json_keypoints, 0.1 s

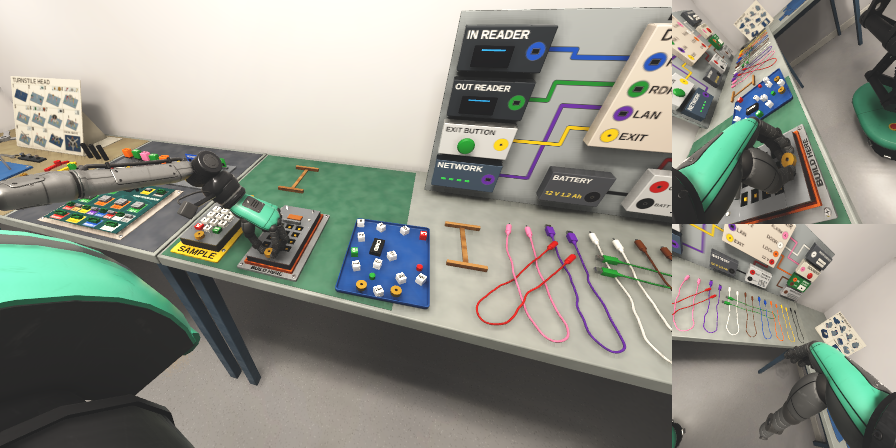R 289 -397 363, -1 1 -100, 94 -34 -1, 96, tips 15 -12 123, 21 106 124, 4 106 125, -13 107 122, -28 104 102. L 389 438 51, -1 -1 -100, -40 92 -1, 13, tips 15 -32 124, 25 -61 126, 5 -60 125, -10 -41 57, -22 -41 52. Base. Camera 96 47 506, 64 43 -64, 54 -84 -3
{"right": {"points": [289.8, -398.2, 482.5, 234.1, -377.9, 363.2, 343.3, -416.9, 361.9], "thumb": [15.0, -12.0, 123.1], "index": [21.1, 105.7, 124.2], "middle": [4.0, 106.3, 125.3], "ring": [-12.5, 106.7, 121.6], "little": [-28.1, 104.4, 102.2]}, "left": {"points": [390.6, 439.5, 170.8, 382.6, 453.0, 50.7, 395.9, 422.5, 51.0], "thumb": [15.3, -31.9, 123.9], "index": [25.4, -60.5, 125.6], "middle": [4.9, -59.9, 124.9], "ring": [-9.8, -41.0, 56.9], "little": [-21.6, -41.0, 52.1]}, "base": [0.0, 0.0, 0.000]}

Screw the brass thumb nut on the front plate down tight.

{"right": {"points": [289.9, -398.8, 482.4, 234.1, -378.5, 363.1, 343.3, -417.5, 361.8]}, "left": {"points": [391.1, 438.6, 171.5, 390.5, 448.3, 51.5, 389.7, 428.1, 51.6], "thumb": [19.0, -58.4, 113.2], "index": [21.9, -46.6, 120.4], "middle": [5.6, -49.5, 119.4], "ring": [-9.9, -41.1, 56.6], "little": [-21.4, -41.4, 51.3]}}
